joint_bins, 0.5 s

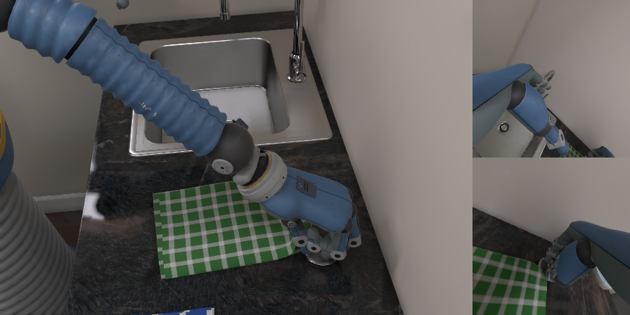R joints 116 7 -8 69 15 -6 -12, 920 -426 944, 6 -1 -100, 98 -20 6, 15, tips 25 53 198, 42 96 200, 10 92 198, -19 65 101. L joints 140 33 47 143 30 71 20, 630 77 1267, 62 -68 -39, -73 -69 3, 154, tips 26 17 196, 37 -167 199, 7 -168 200, -22 -169 194. Torso joints 318. Camera 744 -1052 1789, 3 73 -69, 100 -8 -5

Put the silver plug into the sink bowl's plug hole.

149 125 129 153 127 145 128 0 128 131 127 128 126 127 128 127 127 128 129 122 128 128 128 128 128 128 128 255 128 128 128 128 128 128 128 128 128 128 128 128 128
